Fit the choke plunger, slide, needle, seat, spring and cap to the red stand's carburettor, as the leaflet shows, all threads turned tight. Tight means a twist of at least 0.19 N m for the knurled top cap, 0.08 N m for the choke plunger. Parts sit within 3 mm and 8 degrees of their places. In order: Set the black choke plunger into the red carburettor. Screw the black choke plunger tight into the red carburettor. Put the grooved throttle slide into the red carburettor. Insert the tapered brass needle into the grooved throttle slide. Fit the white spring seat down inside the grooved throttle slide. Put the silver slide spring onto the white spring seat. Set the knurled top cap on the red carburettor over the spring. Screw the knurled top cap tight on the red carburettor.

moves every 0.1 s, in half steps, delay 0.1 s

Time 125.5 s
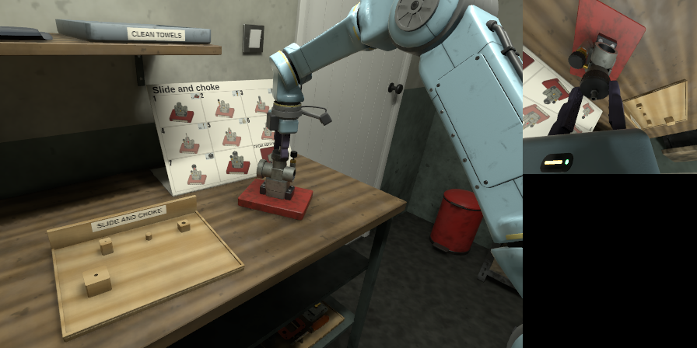C525 R518572430501600500508499400040e556496363

R480500504501610501500
R481500507501610501500
R482500511501610501500
R485500514503614500500
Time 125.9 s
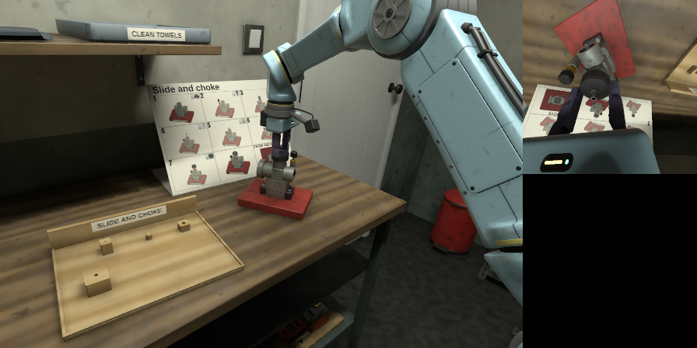C525 R514572431500600499433499426040e549498362

R488500516503612500500
R492500517501614501500
R497500519500612500500
R501500520500612500500
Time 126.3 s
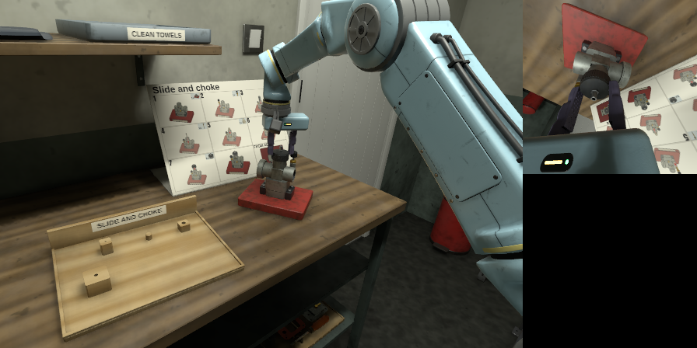C525 R512572435500600500400500501040e542501362

R505500518501612501500
R508500515501610501500
R512500514501614501500
R515500511501614501500
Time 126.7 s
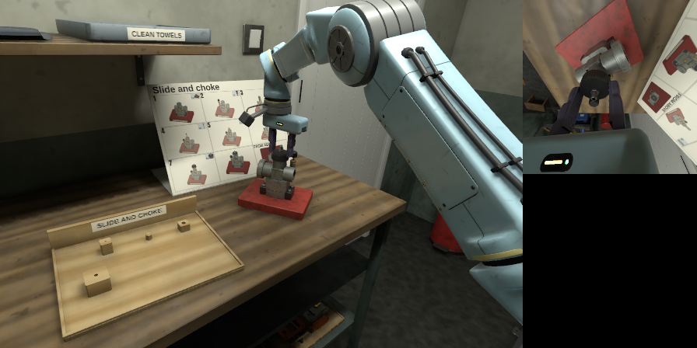C525 R514572439501600500434501575040e537505363

R516500506501614501500
R517500502503612503500
R517500499503610503500
R518500495501612501500
